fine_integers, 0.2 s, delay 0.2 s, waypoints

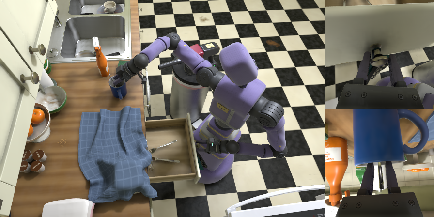R 353 -491 291, 50 -52 -70, 72 69 0, 20. L 264 -24 31, 40 -80 -44, -89 -45 0, 32. Camera 740 97 1155, -41 -31 -86, -64 77 2
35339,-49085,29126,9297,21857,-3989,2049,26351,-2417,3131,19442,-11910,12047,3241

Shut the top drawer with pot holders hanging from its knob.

35361,-49030,29231,9296,21870,-3979,2049,26287,-2398,3000,19441,-11970,12158,17
